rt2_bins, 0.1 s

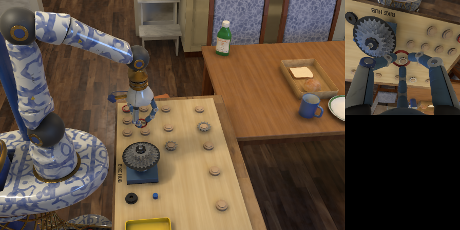R 356 74 186, 0 1 -100, 35 94 1, 28, tips 0 -22 146, 19 10 146, -19 11 145. Base. Camera 353 -826 995, 9 75 -66, 99 -11 1

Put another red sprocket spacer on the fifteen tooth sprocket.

0 127 111 128 128 128 128 232 128 128 128 128 128 128 128 128 128 128 128 128
